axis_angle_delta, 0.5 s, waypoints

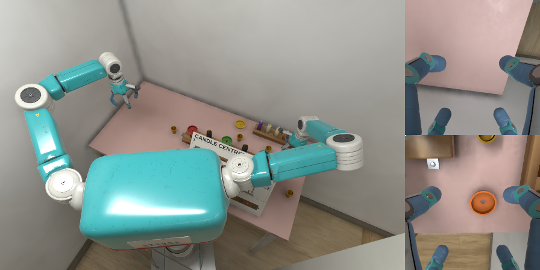R 277 -610 148, 1 1 -100, 23 -97 -1, 88, tips 0 -51 123, 50 0 123, 0 50 123, -51 0 123. L 503 169 334, 1 0 -100, -92 -39 -1, 78, tips 0 45 123, 45 0 123, 0 -45 123, -45 0 123. Base. Camera -262 -121 1177, 54 -5 -84, -9 -100 0

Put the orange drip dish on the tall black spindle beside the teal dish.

right position: 0.3 -4.1 -7.0; rotation: 0.09 0.98 0.17 0.2; gripper: 8.8; thumb: 0.0 0.0 0.0; index: 0.0 0.0 0.0; middle: 0.0 0.0 0.0; ring: 0.0 0.0 0.0
left position: 0.1 0.0 0.0; gripper: 7.8; thumb: 0.0 0.0 0.0; index: 0.0 0.0 0.0; middle: 0.0 -0.1 0.0; ring: 0.0 0.0 0.0
base: 0.0 0.0 0.0
